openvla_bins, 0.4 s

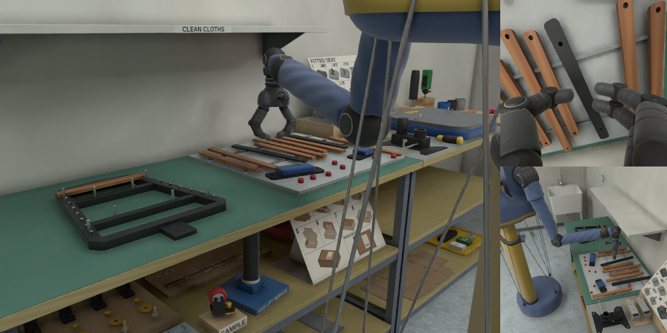R 77 -97 1596, -1 96 27, -92 10 -38, 30, tips 0 -27 159, 15 26 160, -15 26 160. Base. Camera 1199, 0 -96 -28

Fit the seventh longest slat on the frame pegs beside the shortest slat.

189 116 169 128 90 117 51 128 128 128 128 128 128 128 128 128 128 128 128
